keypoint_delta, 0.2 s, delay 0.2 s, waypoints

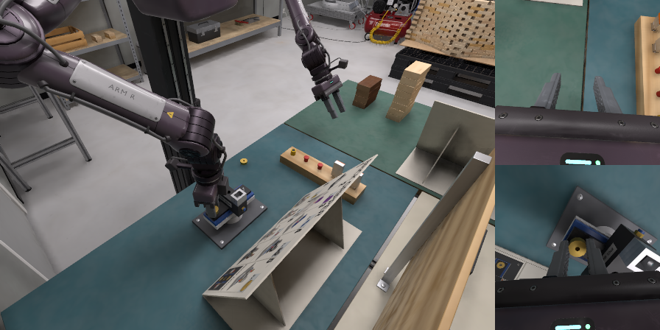R -100 567 438, 0 100 0, 15 0 99, 23. L 318 519 828, 46 77 -45, -69 0 -72, 46. Base. Camera 1455, -1 68 73, 100 2 0

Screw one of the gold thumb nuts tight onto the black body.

R500500501495500526506501473 L500500500 B500499500
